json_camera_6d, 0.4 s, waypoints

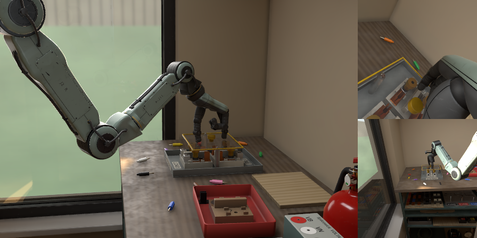R 113 58 1504, 2 97 23, 91 -11 40, 53, tips 19 7 149, 19 106 150, 7 52 90, -13 49 79. Base. Camera 500, 0 -97 -22
{"arm": {"position": [0.113, 0.058, 1.504], "rotation": [-0.413, -0.199, 0.889, 0.911, -0.108, 0.399], "gripper": 0.053, "thumb": [0.019, 0.007, 0.149], "index": [0.019, 0.106, 0.150], "middle": [0.007, 0.052, 0.090], "ring": [-0.013, 0.049, 0.079]}, "base": [0.000, 0.000, 0.000]}

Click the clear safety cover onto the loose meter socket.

{"arm": {"position": [0.112, 0.040, 1.498], "rotation": [-0.413, -0.199, 0.889, 0.911, -0.108, 0.399], "gripper": 0.054, "thumb": [0.019, 0.007, 0.148], "index": [0.020, 0.105, 0.150], "middle": [0.008, 0.053, 0.089], "ring": [-0.013, 0.049, 0.079]}, "base": [0.000, 0.000, 0.000]}
